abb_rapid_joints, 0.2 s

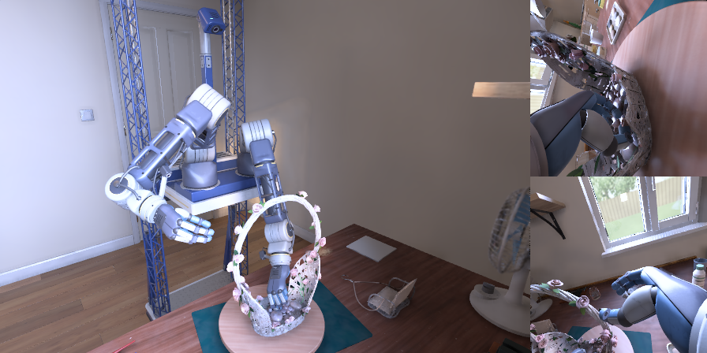R joints 15 56 -48 97 -66 -92 122, 720 -388 364, 38 82 -42, 91 -42 0, 36, tips 13 15 105, 20 63 105, 5 64 105, -9 34 56. L joints -36 71 -11 85 -33 -23 -1, 755 -178 59, 34 16 -93, -42 91 0, 5, tips 15 -26 90, 15 -52 92, 5 -35 59, -8 -34 54. Torso joints 643. Camera 1270 -669 678, -74 61 -30, 64 77 0
T_ROB_R: MoveAbsJ [14.9,55.9,-47.6,97.3,-66.2,-92.3,121.7], vmax, fine, tool0;
T_ROB_R: g_MoveTo 36.0;
T_ROB_R: Set_thumb [12.7,14.9,104.6];
T_ROB_R: Set_index [19.8,63.2,105.4];
T_ROB_R: Set_middle [5.1,63.8,105.4];
T_ROB_R: Set_ring [-8.5,33.7,55.6];
T_ROB_L: MoveAbsJ [-35.5,71.5,-11.1,85.4,-32.6,-23.2,-1.2], vmax, fine, tool0;
T_ROB_L: g_MoveTo 5.5;
T_ROB_L: Set_thumb [14.5,-25.7,90.5];
T_ROB_L: Set_index [14.8,-52.2,91.6];
T_ROB_L: Set_middle [5.3,-35.2,59.2];
T_ROB_L: Set_ring [-8.2,-33.6,53.5];
Set_torso [643.3];

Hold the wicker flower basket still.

T_ROB_R: Set_thumb [12.8,14.9,104.6];
T_ROB_R: Set_index [19.8,63.1,105.4];
T_ROB_R: Set_middle [5.1,64.0,105.4];
T_ROB_R: Set_ring [-8.5,33.3,55.4];
T_ROB_L: g_MoveTo 5.2;
T_ROB_L: Set_thumb [14.1,-25.7,90.6];
T_ROB_L: Set_index [14.7,-52.4,91.6];
T_ROB_L: Set_middle [5.3,-36.6,62.6];
T_ROB_L: Set_ring [-8.2,-33.8,54.8];
